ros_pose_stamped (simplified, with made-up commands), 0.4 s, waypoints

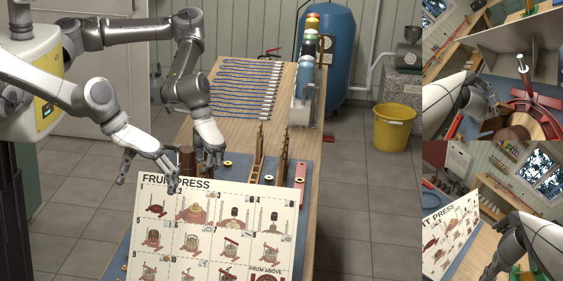R 536 -426 362, 0 0 -100, 100 0 0, 104, tips 9 -10 133, 25 112 135, 7 113 135, -11 113 131. L 595 -43 201, -15 12 -98, -76 62 19, 4, tips 16 -37 136, 26 -57 132, 2 -57 129, -11 -44 71. Base. Camera 898 -1660 1110, -15 88 -45, 98 18 2
right_pose: {position: {x: 0.5362, y: -0.4260, z: 0.3621}, orientation: {x: -0.707, y: -0.707, z: 0.000, w: 0.001}}
right_gripper: {position: 0.1037}
right_thumb: {thumb_x: 0.0088, thumb_y: -0.0100, thumb_z: 0.1331}
right_index: {index_x: 0.0249, index_y: 0.1122, index_z: 0.1349}
right_middle: {middle_x: 0.0065, middle_y: 0.1127, middle_z: 0.1353}
right_ring: {ring_x: -0.0114, ring_y: 0.1131, ring_z: 0.1313}
left_pose: {position: {x: 0.5949, y: -0.0428, z: 0.2006}, orientation: {x: 0.426, y: -0.899, z: -0.088, w: 0.041}}
left_gripper: {position: 0.0036}
left_thumb: {thumb_x: 0.0162, thumb_y: -0.0371, thumb_z: 0.1358}
left_index: {index_x: 0.0257, index_y: -0.0572, index_z: 0.1318}
left_middle: {middle_x: 0.0022, middle_y: -0.0567, middle_z: 0.1294}
left_ring: {ring_x: -0.0108, ring_y: -0.0437, ring_z: 0.0710}
base: {forward: 0.0000, left: 0.0000, turn_left: 0.000}

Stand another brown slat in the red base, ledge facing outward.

right_pose: {position: {x: 0.5360, y: -0.4258, z: 0.3622}, orientation: {x: -0.707, y: -0.707, z: 0.001, w: 0.001}}
left_pose: {position: {x: 0.5944, y: -0.0429, z: 0.1968}, orientation: {x: 0.426, y: -0.899, z: -0.088, w: 0.041}}
left_gripper: {position: 0.0000}
left_thumb: {thumb_x: 0.0230, thumb_y: -0.0709, thumb_z: 0.1220}
left_index: {index_x: 0.0219, index_y: -0.0450, index_z: 0.1261}
left_middle: {middle_x: 0.0055, middle_y: -0.0450, middle_z: 0.1220}
left_ring: {ring_x: -0.0108, ring_y: -0.0436, ring_z: 0.0705}
base: {forward: 0.0001, left: -0.0001, turn_left: 0.000}
